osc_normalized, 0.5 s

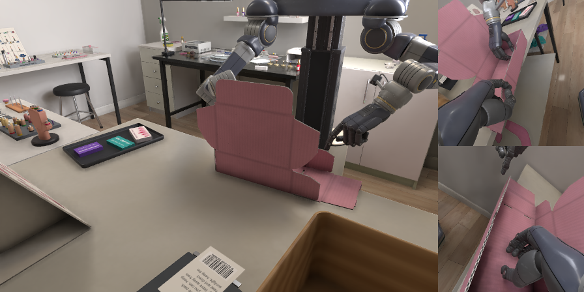R 512 -62 800, -6 -12 -99, 26 96 -13, 26, tips 15 27 124, 21 67 125, 4 68 125, -13 68 122, -27 69 109. L 406 200 846, -4 -3 -100, -58 82 0, 0, tips 33 -79 95, 29 -110 121, 5 -40 65, -10 -38 59, -22 -37 55. Base. Camera 1247 236 1242, -78 -43 -45, -47 88 -2

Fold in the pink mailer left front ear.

[0.000, 0.000, 0.000, 0.000, 0.000, 0.000, 0.32, 0.000, 0.000, 0.000, 0.000, 0.000, 0.000, 0.000, 0.000, 0.000, 0.000, 0.000, 0.000, 0.000, 0.000, 0.000, 0.390, -0.139, -0.006, 0.000, 0.000, 0.014, 1.00, 0.000, 0.000, 0.000, 0.000, 0.000, 0.000, 0.000, 0.000, 0.000, 0.000, 0.000, 0.000, 0.000, 0.000, 0.000, 0.000, 0.000, 0.000]
